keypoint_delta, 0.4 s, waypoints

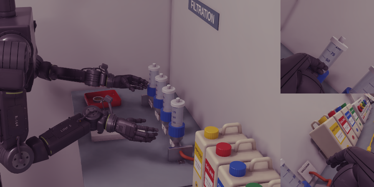R 29 710 1320, 88 21 42, 43 0 -90, 78, tips 13 -6 104, 18 84 106, 4 85 106, -11 84 102, -23 83 89. L -6 709 1672, 77 21 -61, -62 0 -79, 79, tips 12 7 104, 18 -85 105, 3 -85 105, -11 -85 102, -24 -85 88. Base. Camera 846, 0 41 91, 100 0 0

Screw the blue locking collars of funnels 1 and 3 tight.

done
